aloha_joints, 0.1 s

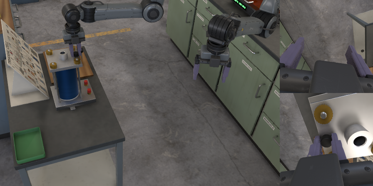R joints 3 5 76 90 -18 -96 -85, 174 -648 268, 0 0 -100, 44 -90 0, 24. L joints 23 -12 -38 88 12 -115 28, 462 -55 431, 0 0 -100, 0 -100 0, 94. Torso joints 686. Base. Camera 1428 -233 1191, -74 -6 -67, -11 99 4
[0.410, -0.216, -0.656, 1.543, 0.208, -2.004, 0.491, 1.00, 0.056, 0.086, 1.334, 1.564, -0.311, -1.668, -1.477, 0.26, 0.686, 0.000, 0.000, 0.000]

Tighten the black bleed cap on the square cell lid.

[0.409, -0.216, -0.656, 1.544, 0.209, -2.004, 0.492, 1.00, 0.036, 0.087, 1.277, 1.569, -0.103, -1.670, -1.165, 0.19, 0.686, 0.000, 0.000, 0.000]
